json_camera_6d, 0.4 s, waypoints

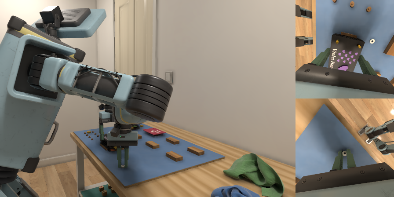R -94 248 793, 0 100 0, -100 0 -1, 13. L -179 183 1035, -1 99 12, 86 -5 52, 87. Base. Camera 358, 1 -99 -11
{"right": {"position": [-0.094, 0.248, 0.793], "rotation": [0.014, -0.005, -1.000, -1.000, -0.004, -0.014], "gripper": 0.013}, "left": {"position": [-0.179, 0.183, 1.035], "rotation": [-0.518, -0.106, 0.849, 0.855, -0.051, 0.515], "gripper": 0.087}, "base": [0.000, 0.000, 0.000]}

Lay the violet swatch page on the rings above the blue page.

{"right": {"position": [-0.094, 0.247, 0.793], "rotation": [0.019, -0.006, -1.000, -1.000, 0.000, -0.019], "gripper": 0.000}, "left": {"position": [-0.179, 0.186, 1.035], "rotation": [-0.518, -0.106, 0.849, 0.855, -0.060, 0.515], "gripper": 0.100}, "base": [0.000, 0.000, 0.001]}
